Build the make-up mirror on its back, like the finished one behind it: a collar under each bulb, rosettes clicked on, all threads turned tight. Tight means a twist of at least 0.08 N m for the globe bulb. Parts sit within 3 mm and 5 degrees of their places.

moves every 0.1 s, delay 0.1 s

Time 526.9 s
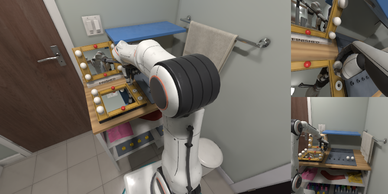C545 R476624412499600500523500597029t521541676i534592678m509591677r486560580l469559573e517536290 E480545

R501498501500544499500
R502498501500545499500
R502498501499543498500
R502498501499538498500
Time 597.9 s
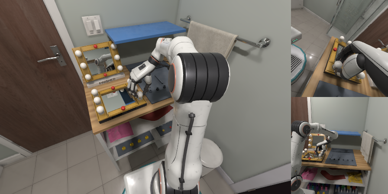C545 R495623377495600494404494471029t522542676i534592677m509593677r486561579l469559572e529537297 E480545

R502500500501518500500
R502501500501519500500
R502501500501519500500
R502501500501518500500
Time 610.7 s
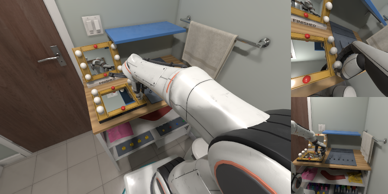C545 R494623377499600500529501596029t521542676i533593677m509592677r486561579l469559572e535532256 E480545

R501499502500545499500
R501499502500548499500
R501499502499551499500
R501499502499553498500
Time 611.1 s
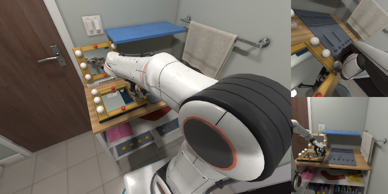C545 R494623377499600501584501555029t521541676i533592677m509591677r486561579l469559572e524532274 E480545

R502499501499551498500t501512497i499495499m500496498
R502499501499543499500t500502500i500499500m500499500
R502499501499530500500t500499500i500501500m500501500
R502499500499515500500t501499500i500502500m500501500
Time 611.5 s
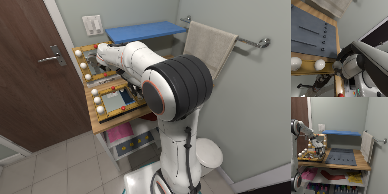C545 R494623377500600500600500494030t521541676i533593677m509592677r486561579l469559572e515536288 E480545

R502499500500505499500t501499500i500503500m500502500
Rt501499500i500503500m500503500
Rt501493499i500506500m500507500r500498503l501498503
Rt501492500m500507501r500499505l500498505
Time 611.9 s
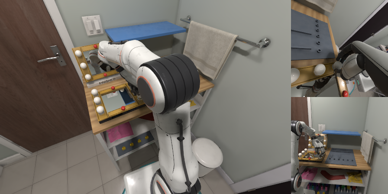C545 R494623377500600500598500480036t521538676i533596677m509594677r486561579l469559572e514537292 E480545

Rt500494500i500504501r500496507l501496506
R501499499500495501500t500499501r500498508l501498507
R501499499500482501500m500501500r500499506l501500505
R501499499500468500500t500501500r500501505l500501504
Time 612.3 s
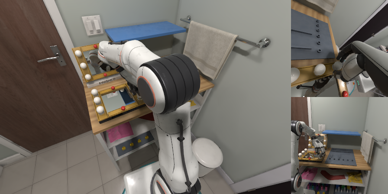C545 R494623377500600500599500487049t521531677i533601678m509601678r486557589l470555580e515536289 E480545

R500499499500457500500r500500503l500500503
R500499500500450500500r500500503
R500498499501448501500l501500502
R500498499501448501500r500500501
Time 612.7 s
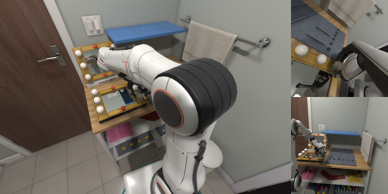C545 R494624377500600499586500551048t522532677i533601678m509601678r486557593l469555584e526532272 E480545

R501498499501451501500
R501499499501455501500
R501499499501463502500
R500498499502471502500
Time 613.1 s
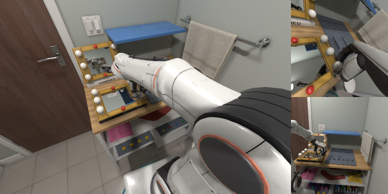C545 R494624377501600498538501593048t522531676i533601678m509601678r486558594l470556585e534532258 E480545

R500498500502476501500
R501498500501477501500
R502499500500477501500
R502499500501478501500
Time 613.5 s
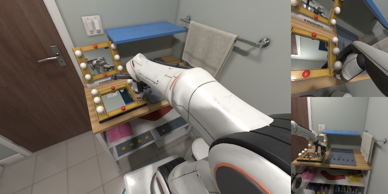C545 R494623377501600499498501600048t522531676i533601678m509601678r486558594l470556585e535533251 E480545

R501499500501480501500
R501499500500480501500
R501499500500479501500
R500499500500480502500
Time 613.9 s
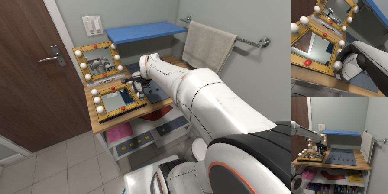C545 R494623377501600500462501592048t522531676i533601678m509601678r486558594l470556585e533533251 E480545

R500499500500479501500
R501500501500477501500
R501499501500475501500
R501499500499475501500
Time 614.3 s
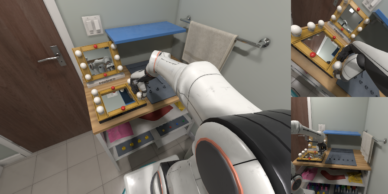C545 R494623377501600500437500578048t522531676i533601678m509601678r486558594l470556585e531532255 E480545

R500499500499472501500
R500500500499468501500
R501500500499464501500t500501500i500499500m500499500
R501500500499460501500t500502500
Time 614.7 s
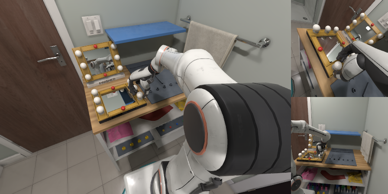C545 R494623377501600501407500537048t522532676i533601678m509601678r486558594l470556585e529532272 E480545

R501500500498457500500t500508499i500496499m500496499r500500498l500500498
R501500500498456500500t500504500i500496500m500496500r500499500l500499500
R501500500498462500500t500507500i500491500m500491500
R500500500498473500500t500501501i500497501m500497501l500500501
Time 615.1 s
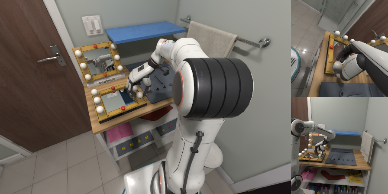C545 R494623377500600502402500481039t522537676i533598678m509598677r486557593l470555584e529534287 E480545

R500500500498488500500t500506499i500499499m500498499r500501499l500501499
R500500499498503500500t500513496i500497498m500497497r500500496l501501496
R500500499499519499500t501521494i499493498m500493497r500500496
R500500499499531500500i499493498r500500496l501501496
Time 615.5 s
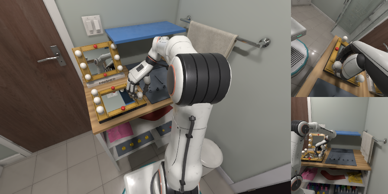C545 R494623377500600500406500465031t521541676i533593677m509592676r486557591l470556582e528535291 E480545

R499499498500540500500t502520495i499492498m500493498r500500496l501501496
R499499498501545500500i499492498r499500496
R499499498501543500500t503520495r499501496l500501497
R499499499501540500500r500501496l500501497
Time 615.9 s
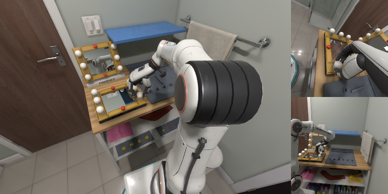C545 R494623377500600499401501515029t521541676i533592677m509591676r486557587l470557578e529533278 E480545

R499499499502536500500r500501496l500501497
R499499499502531500500
R499500499501526500500r499501497l500501497
R499500500501525499500
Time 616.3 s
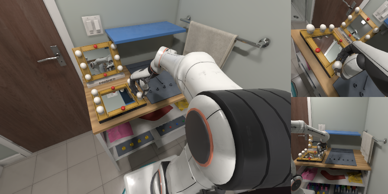C545 R494623377500600499427501568029t521541676i533592677m509592676r486558582l470558574e530532259 E480545

R499500500501525499500i499492498r500502498
R499500500501523500500
R500500500501522500500
R500500500501521499500t504520494m499493498r499502499
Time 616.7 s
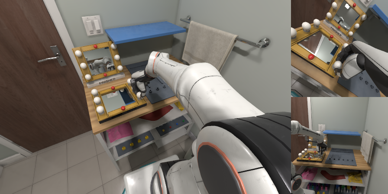C545 R494623377499600499455501590029t521541676i534592677m509592676r486559580l469559572e532533252 E480545

R499500500501520499500
R499500500500520499500
R500500501500521499500
R500500501500523499500
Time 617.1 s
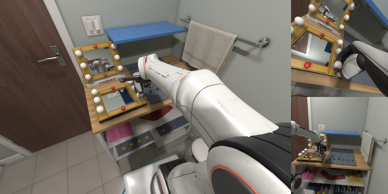C545 R494623377500600499481501598029t521542676i534592677m508592676r486561579l469559572e534533250 E480545

R500500501501524499500
R500500501501524499500
R500500501500525499500
R500500502500532499500
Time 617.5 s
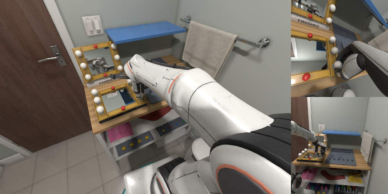C545 R494623377499600500516500599029t521542676i534592677m508591676r485561579l469559572e536533253 E480545

R501500502500541499500
R501500502500546499500
R501499502499549499500
R502499502499552499500
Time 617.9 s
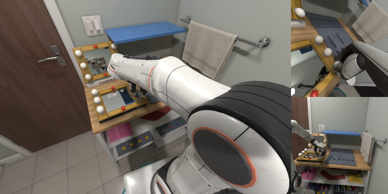C545 R494623377499600501574500567029t522541676i534592677m508591676r485561579l469559572e527532270 E480545

R502499502499554499500
R502499501499550499500t502510498i499496499m500497499
R502499501499540499500t500501500i500501500m500501500
R502499501499527499500t500499500
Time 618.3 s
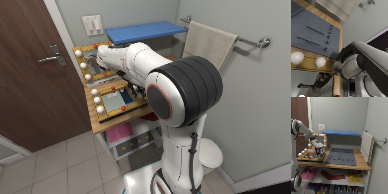C545 R494624377499600501600501506029t522541676i534592677m508591676r485561579l469559572e517535285 E480545

R502499501499513499500t500499500i500502500m500502500
R502499500500504500500t501499500i500502500m500502500
Rt501498500i500503500m500503500
Rt501493500i500506501m500507501r500498505l501498505
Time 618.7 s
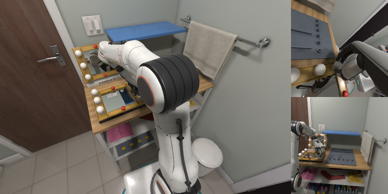C545 R494624377500600500598500480034t521538676i534594677m508593677r485561579l469559572e513537293 E480545

Rt500492500l500498505
Rt500496500i500504500m500505501r500498510l501498508
Ri500502500r500499507l501499506
R501500499500493500500r500500505l500500504
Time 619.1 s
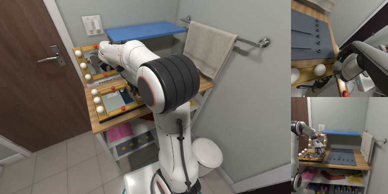C545 R494623377500600500598500480048t522531676i534600678m508600678r486558588l469556579e514537292 E480545

R501500499500479500500m501501500r500500503l500500502
R501499499500465500500r500500503l501500502
R501498499500455500500
R500498500501449501500r500499502l501499502
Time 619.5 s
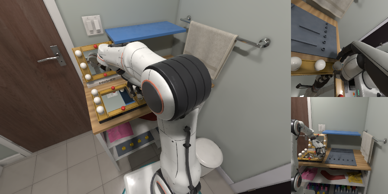C545 R494624377500600499599500510049t522531676i534601678m509602678r486558592l469556583e517535285 E480545

R500498499501447501500
R500498499501450501500
R500498499501453501500
R501499499501456501500
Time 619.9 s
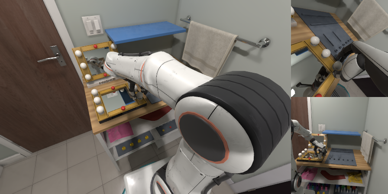C545 R494624377500600499564501577049t522531676i534601678m509602678r486557594l470555585e530532266 E480545

R501499499501464501500
R501498499502472501500
R501498500501477502500
R501498500501477502500
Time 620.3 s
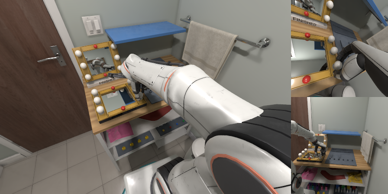C545 R494624377501600499514501599049t522531676i534601678m509602678r486557594l470555585e536533253 E480545

R501499500501478501500
R501499500501479501500
R501499500500480501500
R501499500500479501500
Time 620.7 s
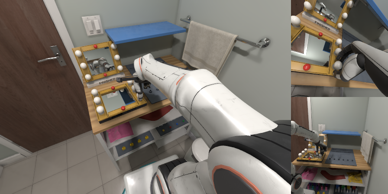C545 R494624377501600500476501597049t522531676i534601678m509602678r486557594l470555585e534533250 E480545

R501499501500479501500
R501499501500479501500
R500499500500478501500
R500500500500477501500
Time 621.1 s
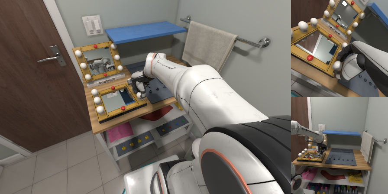C545 R494623377501600500446501584049t522531676i534601678m509602678r486557594l470555585e531533254 E480545

R500499500500476502500
R500500500499475502500
R501500500499471501500
R501500500499466500500
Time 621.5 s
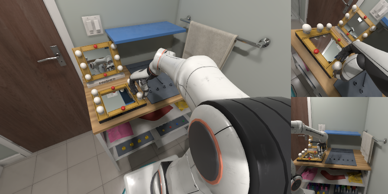C545 R494623377500600501419500558049t522531676i534601678m509602678r486557594l470555585e530532264 E480545

R501499500499463500500t499502500i500498500m500498500
R501500500498459501500t500503500m500499500
R500500500498456501500t500509499i500495499m499496499r500500497l500501498
R501500500498458500500t500504500i500495500m500495500r500500501l501500500
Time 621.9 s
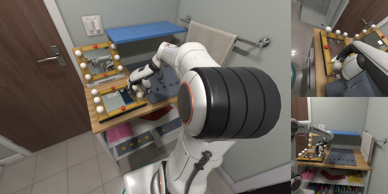C545 R494623377500600502401500511046t521533676i534600678m509600678r486557594l470555585e529532278 E480545

R501500500498463500500t500507500i500491500m500490500r500500501l500500501
R500500500498475500500t500498500i500501500m500501500
Rt500505499i500500499m500501499r500500498l500500498
R500500499498507500500t500513496i499497498m500498498r500500496l501501496
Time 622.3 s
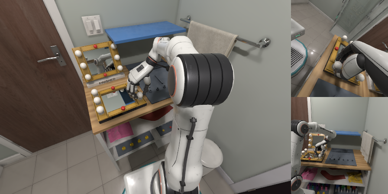C545 R494623377499600501409500459034t522538676i534593678m509593678r486557594l469555585e528536294 E480545

R500500499499521500500t501520495i499492498m500492497r500500496
R500499498500533500500r500500496l501501496
R499499498500542500500t502519496i499492499m499494499r500500496l501501496
R499499499500545500500r500500496
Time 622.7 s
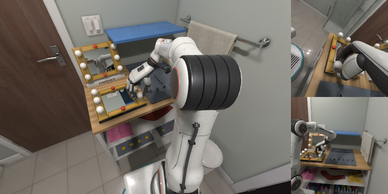C545 R494624377500600500400500493030t521541675i534593677m509592676r486557589l470557580e529533282 E480545

R499499499501543500500t503519495i499492498r500501496l500501497
R499499499502539500500r500501496l500501497
R499499499502535500500r500501496l500501497
R499499499501530500500
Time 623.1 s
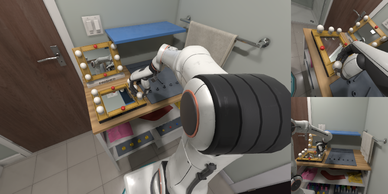C545 R494624377500600499415501553029t521541676i534592677m508591676r486558584l470558575e530532264 E480545

R499500500501526500500r499501497l500501497
R499500500501525499500
R499500500501524499500
R499500500501523499500t504519495r500502499
